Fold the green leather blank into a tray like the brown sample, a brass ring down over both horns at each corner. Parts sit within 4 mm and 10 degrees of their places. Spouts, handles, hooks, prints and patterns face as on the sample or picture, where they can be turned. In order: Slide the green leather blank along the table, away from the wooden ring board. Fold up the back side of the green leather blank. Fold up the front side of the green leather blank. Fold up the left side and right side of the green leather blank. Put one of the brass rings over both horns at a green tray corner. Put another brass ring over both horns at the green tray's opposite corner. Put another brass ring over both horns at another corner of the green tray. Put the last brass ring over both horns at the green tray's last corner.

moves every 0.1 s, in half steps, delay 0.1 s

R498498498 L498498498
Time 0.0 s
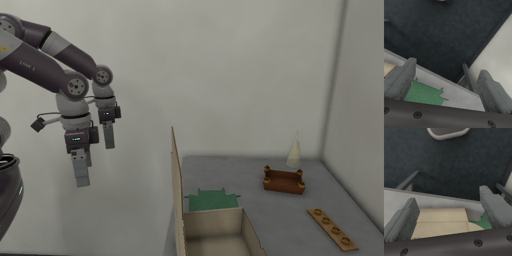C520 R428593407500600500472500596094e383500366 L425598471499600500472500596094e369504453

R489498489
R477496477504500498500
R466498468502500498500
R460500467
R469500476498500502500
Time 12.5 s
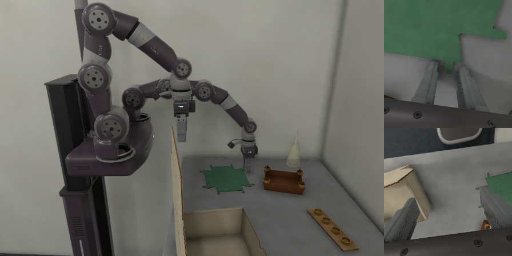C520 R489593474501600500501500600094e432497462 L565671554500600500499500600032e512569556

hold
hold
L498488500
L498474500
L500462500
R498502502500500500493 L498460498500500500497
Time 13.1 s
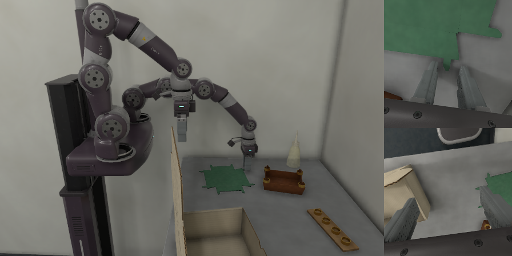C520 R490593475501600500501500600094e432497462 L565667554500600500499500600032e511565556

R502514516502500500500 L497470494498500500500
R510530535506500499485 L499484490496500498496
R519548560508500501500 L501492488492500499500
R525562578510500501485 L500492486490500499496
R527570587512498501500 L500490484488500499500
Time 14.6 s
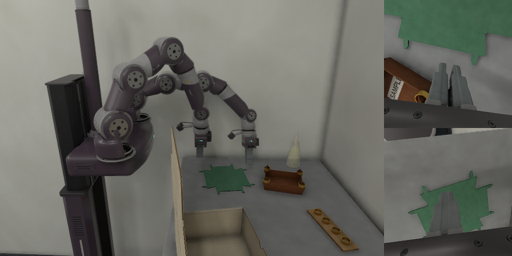C520 R506643532497596528500472596000e479525494 L565658543503596473499527596000e510558558

R510584567510500499500 L498494486490502499500
R506572552508500499500 L498496486492500499500
R502552536508500499500 L499500488494500501500
R500526518
R499508506
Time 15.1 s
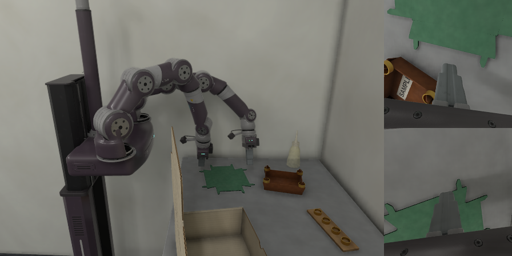C520 R507658542497595532500468595000e484541502 L566658541502595467500533595000e510559559

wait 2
L498498498
hold
R500498496 L498498496
L497498494
R500498496
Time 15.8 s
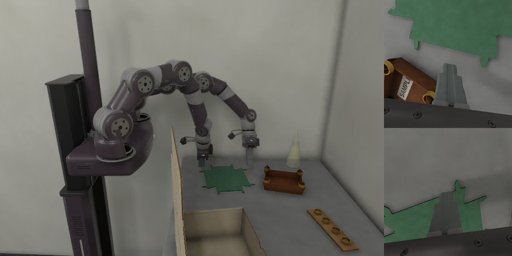C520 R508658542497595532499468595000e484541502 L566658541502595467500533595000e510559559

hold
hold
hold
R493510493500498500500 L496512498500496498500
R490524487500494500500 L496526497500492498500
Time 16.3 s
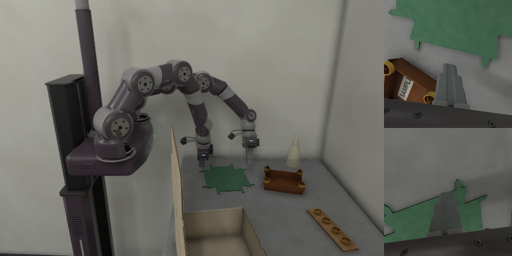C520 R507659541497595532498468595000e484542502 L565660541503594467498533594000e510560559

R490540487500494500500 L495540495500492500500
R495548491502494500500 L498546496
R497542494 L498542498
R498532496 L498530498
R498518498 L498518498
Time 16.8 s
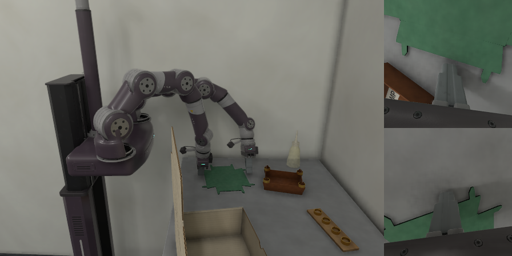C520 R507669539495594533495467594000e486551502 L565669540504594467496533594000e511568558

R498512498 L498510498
L498504498
hold
hold
R504500498 L492502499
R508500497 L488500497
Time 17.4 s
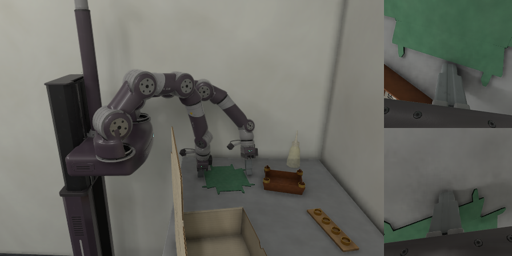C520 R506670539495594533495467594000e487552502 L565670540504594468496533594000e511569558

R514498498 L482500498
R516498498 L482500498
R510494499 L484494498
R510488501 L484490498
R512480501500502496500 L483486496
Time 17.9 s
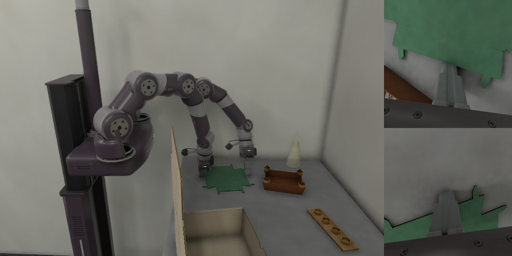C520 R508670539494594532495467594000e488552502 L564669540506594468496533594000e510565558

R514476500 L481484496
R516476500 L479484496
R514480500 L479486496
R504490502 L492496497
R486504500 L512500501
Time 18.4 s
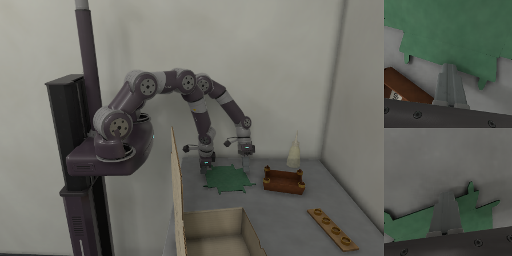C520 R510665539495594532496467594000e488548501 L561666540505594468496533594000e510561558

R480516498 L516516500
R482524498 L512524501
R490518497 L508518499
hold
R498498498
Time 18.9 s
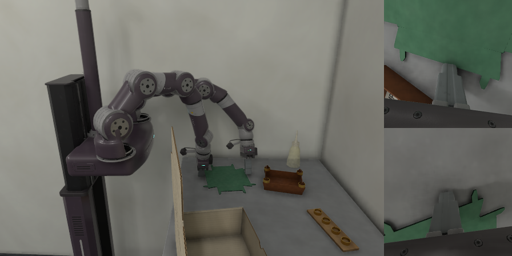C520 R507669539496595532496468594000e487551502 L564669540504594467496533594000e511568559

hold
L498498498
R500500498 L500490498
L502484498
R502500498 L506490499500498500500
R502500498500498500500 L510504501
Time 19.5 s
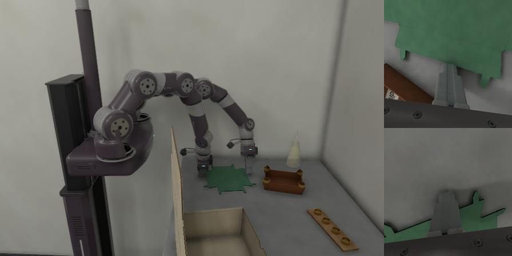C520 R507670539496595532496468594000e487551502 L565668540504594467496533594000e511567558

R502502498 L508512501
L502514500
hold
R498500498
hold
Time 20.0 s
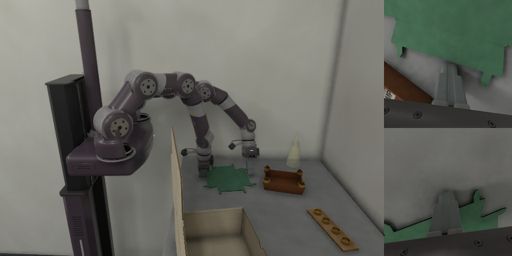C520 R507670539495595532495468594000e487552502 L567670540504594467495533594000e511570559

hold
R504500498 L492500497
R510498499 L486500498
R514498498 L482500498
R512498499 L484500498
R510496499 L486496498500500500500
